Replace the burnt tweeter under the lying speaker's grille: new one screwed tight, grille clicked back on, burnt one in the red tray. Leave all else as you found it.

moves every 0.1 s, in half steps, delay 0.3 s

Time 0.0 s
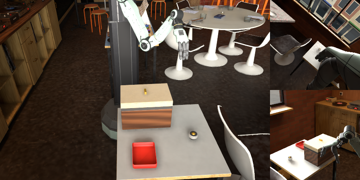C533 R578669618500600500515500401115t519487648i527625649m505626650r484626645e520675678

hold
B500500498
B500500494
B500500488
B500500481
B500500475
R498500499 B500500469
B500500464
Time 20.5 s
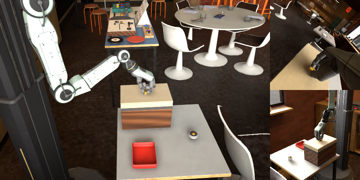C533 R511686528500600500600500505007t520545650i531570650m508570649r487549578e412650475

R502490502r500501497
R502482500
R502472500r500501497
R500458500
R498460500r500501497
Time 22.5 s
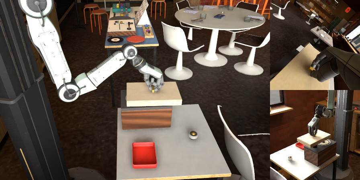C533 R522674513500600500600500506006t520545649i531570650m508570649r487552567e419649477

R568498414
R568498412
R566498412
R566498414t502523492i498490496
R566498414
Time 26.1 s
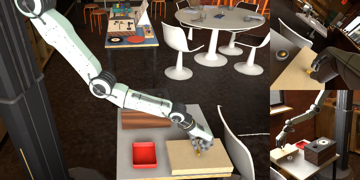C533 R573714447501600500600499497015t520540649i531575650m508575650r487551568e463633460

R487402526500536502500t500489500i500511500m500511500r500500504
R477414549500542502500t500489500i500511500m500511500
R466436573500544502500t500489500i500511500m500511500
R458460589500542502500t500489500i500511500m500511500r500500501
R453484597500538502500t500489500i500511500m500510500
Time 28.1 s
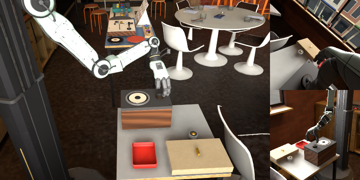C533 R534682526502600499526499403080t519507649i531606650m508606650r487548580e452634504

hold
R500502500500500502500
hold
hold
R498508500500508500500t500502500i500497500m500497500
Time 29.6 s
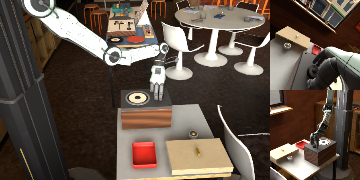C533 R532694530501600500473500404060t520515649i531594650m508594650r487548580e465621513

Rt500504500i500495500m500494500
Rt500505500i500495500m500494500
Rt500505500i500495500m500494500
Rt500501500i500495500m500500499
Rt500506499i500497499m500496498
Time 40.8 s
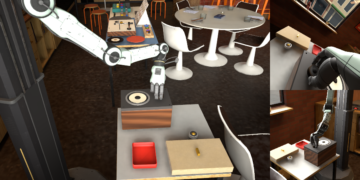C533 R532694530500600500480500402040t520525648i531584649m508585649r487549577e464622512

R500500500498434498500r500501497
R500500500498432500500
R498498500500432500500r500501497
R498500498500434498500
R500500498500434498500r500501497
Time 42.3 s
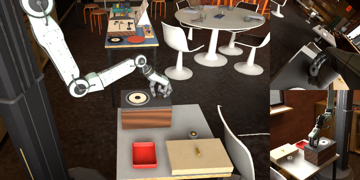C533 R532694530500600499600500509040t521526648i531584650m508584649r487551568e427647483

R500500498500442502500
R500500498500442502500
R500500498502440502500
R500498498502436502500
R500500498500434502500
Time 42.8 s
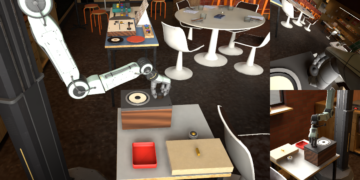C533 R532694530501600499580500560039t521526648i531584650m508584649r487552567e430647480

R500500498500434502500
R500498498500432502500
R500498498500432504500
R500498498500432504500
R500498498500434502500t499518496m500491497
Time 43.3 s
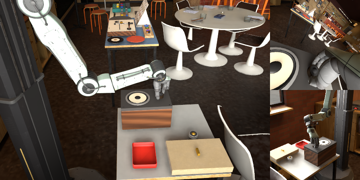C533 R532694530502600500531500595039t520526648i531584650m508584649r487552567e443643480

R500498498500434502500
R500498498498432502500
R502498498498432502500
R502498500498436502500
R500498500498448502500
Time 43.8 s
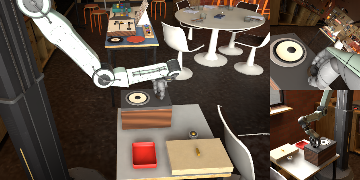C533 R532694530502600500469500595039t520526648i531584650m508585649r487552567e462633484

R500498498498464502500
R500498498500480502500
hold
hold
hold
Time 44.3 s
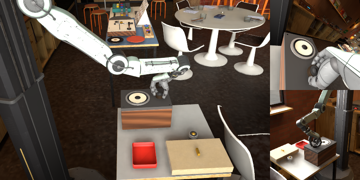C533 R532694530501600500426501567039t519526648i531584650m508585649r487552567e476620491

hold
R500498500498504500500t500510499i499495499m500495499
R500498500498508500500t500501500i500499500m500499500
Rt500499500i500501500m500501500
hold
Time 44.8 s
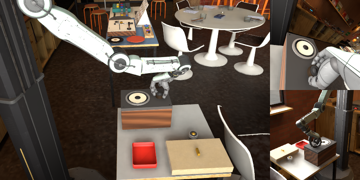C533 R532694530500600500424500565040t519526648i531584650m508585649r487552567e478619491

Ri500501500m500501500
R500500500500502500500t500499500i500501500
R500500500500514500500t500496500i500505500m500504500
R500500498500528500500t501493500i499508500m500507500r500498505
R500500498502544500500t501496500i499506500m500505500r500496508
R498500500502558500500t501499500r500498509
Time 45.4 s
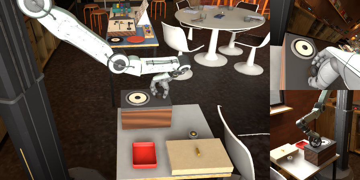C533 R532694530500600500426501567044t518524648i532586650m508587650r487552567e477620491

R498500500500566500500r500499507
R500500500500566500500
R500502500502566500500r500500503
R500502500502566498500
R500500500500566498500
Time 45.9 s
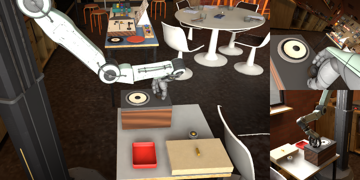C533 R532694529500600500463500593055t519519648i531593650m508593650r487549577e465631485

R498500500500564500500
R498502500500564500500
R500502500500566500500
R500500500500566498500
R500500500500566498500
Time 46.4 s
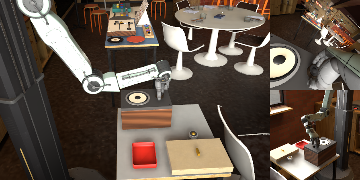C533 R532694529500600500525500597055t519519648i531593650m508593650r487549580e446642480

R498500502500562500500
R498502502500560500500
R500502500498560498500
R500500500498558498500
R500500500500556500500
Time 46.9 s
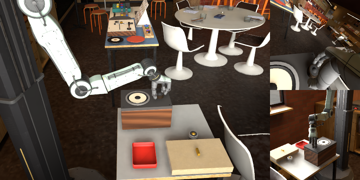C533 R532693529500600501576500565055t519519648i531593650m508593650r487549580e431647480

R500502500500556500500
R500500502498558500500
R500500502498560500500
R500502500500562500500
R500500500500564500500
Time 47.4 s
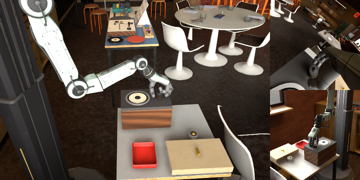C533 R532694529500600501599500515055t519519648i531593650m508593650r487549580e426648482

R500500500500566502500
R500500502500566502500
R500502502498566502500
R500500502498566502500
R500500500500566502500
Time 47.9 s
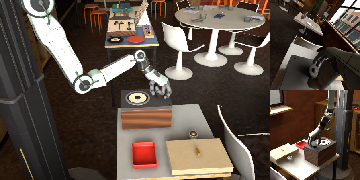C533 R532694529501600501590500456055t519519648i531593650m508593650r487549580e432645489

R500500500500566502500
R500500500500566502500
R500500500500566502500
R500500500500566502500
R500498500500566502500
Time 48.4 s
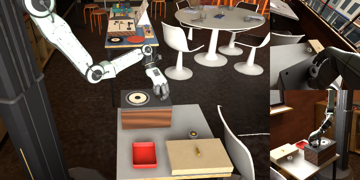C533 R532694529501600501547500412055t519519648i531593650m508593650r487549580e445638502

R500498500500562502500
R500498500500546502500
R500498500500530502500
R500498498500516502500
hold
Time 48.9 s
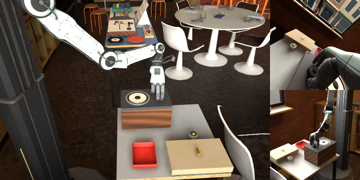C533 R532694530501600500487500401055t519519648i531593650m508593650r487549580e462625511

R500500500
hold
Rt500502500i500498500m500498500
R500500500502504500500t500505500i500495500m500495500
R500500500502508500500m500495500
Rt500504500i500495500m500495500
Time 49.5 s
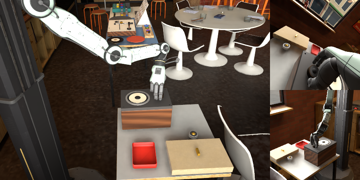C533 R532694529500600500473500404055t519519648i531593650m508593650r487549580e467620513

Rt500499500i500495500m500495500
Ri500495500m500495500
Ri500495500m500498500
Rt500504500i500499500m500498499
R500500502500496500500t501512499i499496499m500495498r500500497
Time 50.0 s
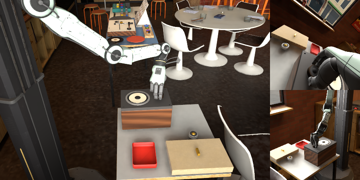C533 R532694530500600500469500405044t519523648i531586650m508586650r487549580e468619513

R500500502500484500500t501518497i499493498m499492497r500500496
R500500500500470500500t501518497i499491498m499491497
R500500500500452498500t501518496i499489498m500489497r500500497
R500500500500440498500r500500497
R500500500498434500500r500500497
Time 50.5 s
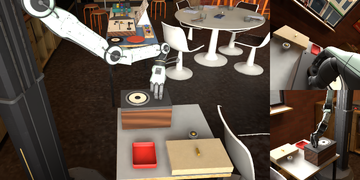C533 R532694530500600500474500403040t520525649i530585650m508585650r487549577e466621513

R500500500498432500500r500501497
R500500500500432498500r500501497
R498500500500434498500
R498500500500434498500t501519496r500501497
R500500500500434500500
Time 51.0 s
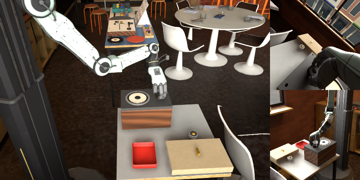C533 R532694530499600500529500404040t520525648i531584650m508584650r487549572e451634506

R500500500500434500500
R498500500500432500500r500501498
R498500498502432500500
R498500498502434500500
R498500498500436500500
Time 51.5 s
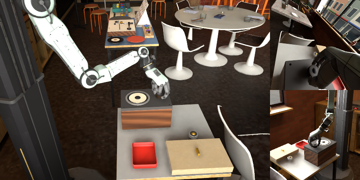C533 R532694530500600500580500440040t520525648i531584650m508584650r487550568e436643494

R498500500500436500500
R498500498502438500500
R498500498502442500500t499518496
R498500498502442500500
R498500498502442500500
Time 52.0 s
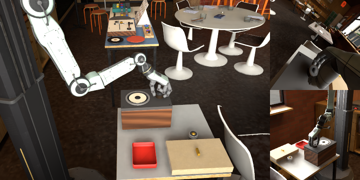C533 R532693530500600499600500499040t520525648i531584650m508584650r487551567e428647484

R500500498500442502500
R500500498500442502500
R500500498500442502500
R500500498500438502500
R498500498500434502500
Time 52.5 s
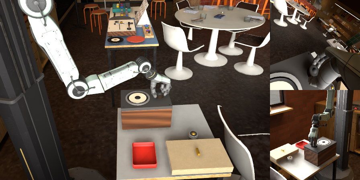C533 R532693530501600500585499552040t520525648i531584650m508584650r487551567e429647480

R500500498502432502500
R500500498500432504500
R500500498500432504500
R500500498500432502500
R500500498500434502500
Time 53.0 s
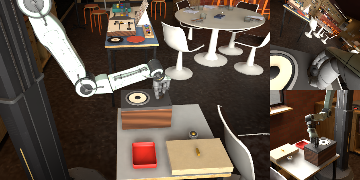C533 R532693530502600500541499591040t519525648i531584650m508584650r487551567e440644480

R500500498498434504500
R500500498498432504500
R502500498498432502500
R500500498498432502500
R500500498498438502500
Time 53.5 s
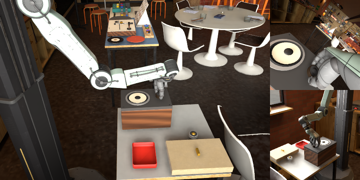C533 R532693530501600500479500598040t519525648i531584650m508584650r487551567e459635483

R502500498498452502500
R500498498498466502500
R500494498
R500490498498496502500
hold
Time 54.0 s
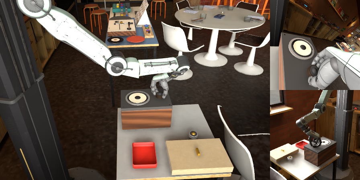C533 R532693530501600501429500570039t519525648i531584650m508584650r487551567e475621490

R500496498500500500500
hold
R500498500
R500498500500504500500
R500494500500516500500
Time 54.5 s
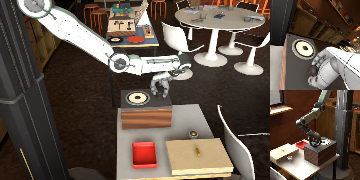C533 R532692530500600500423500564040t519525648i531584650m508584650r487551567e477619491

R500490498500530500500
R500482498500546500500
R500476498500558500500
R498472496502564500500
R496468492502566500500
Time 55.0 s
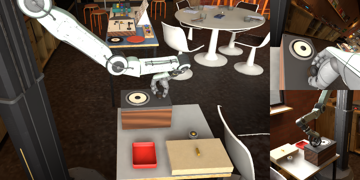C533 R532691530500600500432500573040t519525648i531584650m508584650r487551567e474623489

R487474474500566500500
R481484451500566500500
R474494429500566500500
R470498417500566500500
R468500413500568500500
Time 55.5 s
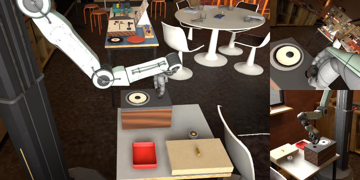C533 R531684527500600500485500599040t519525648i531583650m508584650r487551567e457636481

R470500411500568500500
R470500411500568500500
R468502413498568500500
R468502413498568500500
R470500411498568500500t502519497
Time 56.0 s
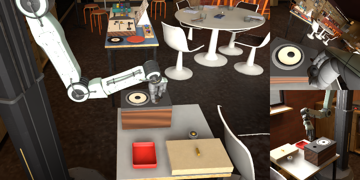C533 R523683505500600501548499588040t519525648i531583650m508584650r487551567e430647473

R470500411498568502500
R470502411498568502500
R470504411498568500500
R468508411496568500500
R470532417496564502500
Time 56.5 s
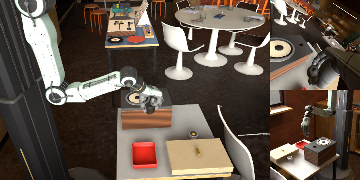C533 R515683481500600501591499541040t519525649i531583650m508584650r487551567e407650472

R474560425498558502500
R483588446498540500500
R491606472496522500500
R498610490
R500604498
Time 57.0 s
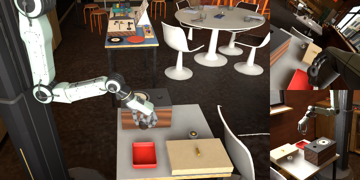C533 R506690458500600502598500480040t519525649i531583650m508584650r487551567e393649475

R500582500
R500554500
R502528500
R500510502500500500500
hold
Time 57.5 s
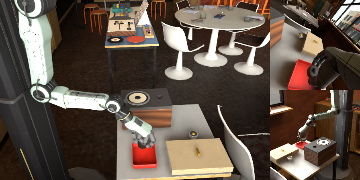C533 R505716454500600500596500471040t519525649i531583650m508584650r487551567e391648475

hold
R500500500
R500508500e502508500
R500522500e502522500
R500536500e502536500
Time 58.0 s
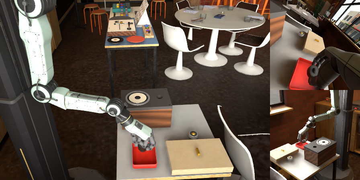C533 R505720454501600500596500471040t519525649i531583650m508584650r487551567e391649475

R500540500e500542500
R500536500e500540500
R500520500e500526500
hold
hold
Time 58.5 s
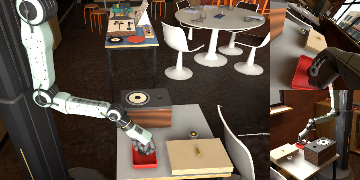C533 R505728454500600500596500471040t519525649i531583650m508584650r487551567e392655475

hold
hold
Rt502515497i499493498m499493498
Rt501505499i500498499m500497499
R500500500t500499500i500501500m501500500
R500496500m501501500
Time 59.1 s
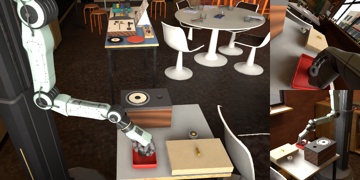C533 R505729454500600500596500471040t519525649i531583650m508584650r487551567e392658475

R502484500t500499500i500501500m500501500
R508466502
R524442509500496500500t500498500i500503500m500503500
R544432517500492500500t500495500i500507500m500507500r500499504
R571446528500484502500t500492500i500510500m500510500r500498506
